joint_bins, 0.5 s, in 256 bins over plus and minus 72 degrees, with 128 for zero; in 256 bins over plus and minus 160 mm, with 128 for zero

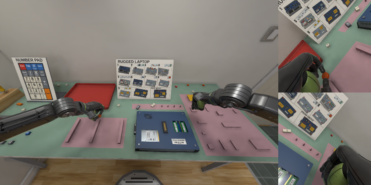R joints 86 79 -85 128 -119 69 -125, 430 -303 909, -1 0 -100, 100 -1 -1, 0, tips 21 44 80, 17 46 124, 6 43 75, -10 41 66, -23 39 59. L joints 64 72 -76 126 55 -57 41, 427 244 831, -2 0 -100, -94 34 2, 6, tips 18 -31 107, 18 -61 108, 6 -44 67, -10 -42 59, -21 -40 54. Torso joints 343. Base. Head 0 42. Camera 103 0 1319, 74 0 -67, 0 -100 0

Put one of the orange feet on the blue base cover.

128 128 128 128 128 128 128 0 128 128 128 128 128 128 128 128 128 128 128 128 128 128 128 132 90 125 124 112 103 152 0 128 128 128 128 128 128 128 128 128 128 128 128 128 128 128 128 128 128 128 128 128
